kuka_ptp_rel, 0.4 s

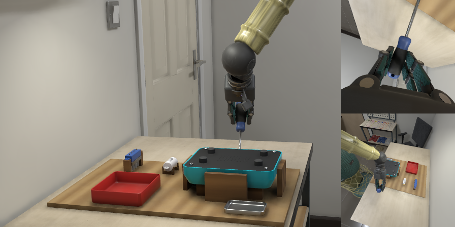R joints 156 1 22 122 -56 -65 144, 603 -203 1002, 7 -64 -76, 100 9 1, 32. Torso joints 525. Base. Camera 394 1362 1339, 25 -95 -20, -97 -25 -4

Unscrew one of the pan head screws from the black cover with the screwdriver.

PTP_REL {A1 -0.66, A2 -2.60, A3 0.61, A4 0.35, A5 4.57, A6 -2.27, A7 5.25}
GRIP(0.0)
